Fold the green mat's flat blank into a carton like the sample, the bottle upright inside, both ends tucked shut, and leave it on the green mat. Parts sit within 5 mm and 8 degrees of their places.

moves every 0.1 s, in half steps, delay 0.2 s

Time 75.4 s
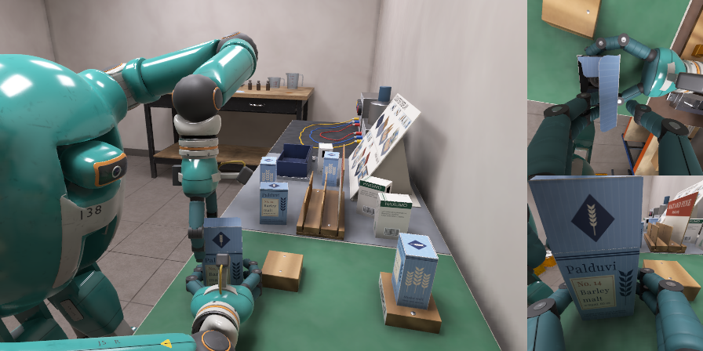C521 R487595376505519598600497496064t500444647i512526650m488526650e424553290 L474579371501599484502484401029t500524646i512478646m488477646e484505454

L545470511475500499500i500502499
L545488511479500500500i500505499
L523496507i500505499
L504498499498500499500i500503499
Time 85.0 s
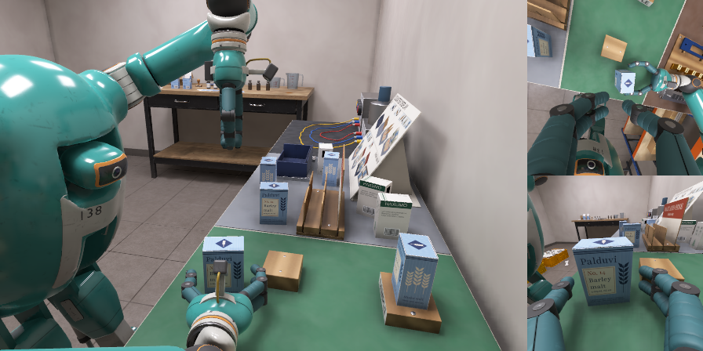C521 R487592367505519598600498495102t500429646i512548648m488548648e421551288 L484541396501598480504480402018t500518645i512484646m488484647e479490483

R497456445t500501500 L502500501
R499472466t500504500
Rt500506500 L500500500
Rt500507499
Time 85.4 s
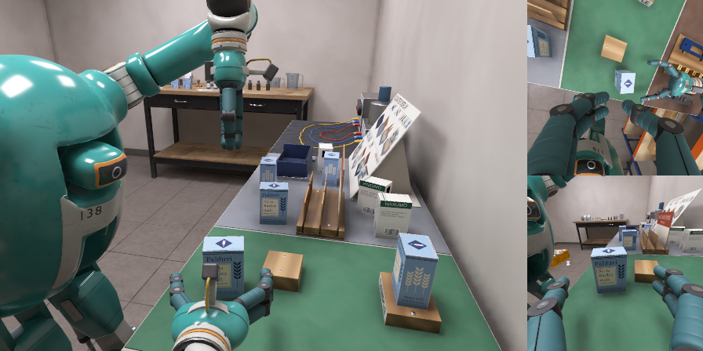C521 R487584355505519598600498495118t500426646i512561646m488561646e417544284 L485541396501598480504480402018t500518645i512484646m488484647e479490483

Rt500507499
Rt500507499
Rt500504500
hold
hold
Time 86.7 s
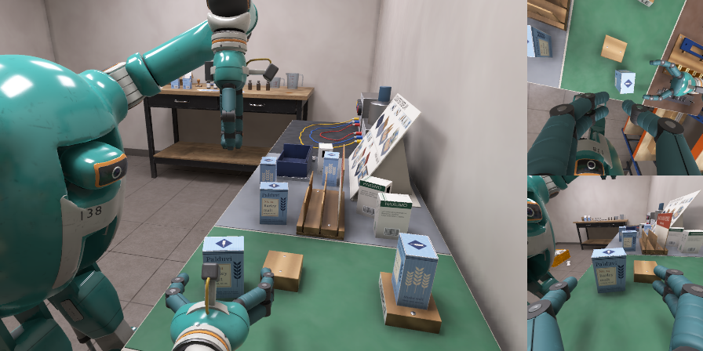C521 R487583353505519598600498495107t500437645i512561646m488561646e417543284 L485541396501598480504480402018t500518645i512484646m488484647e479490483

done
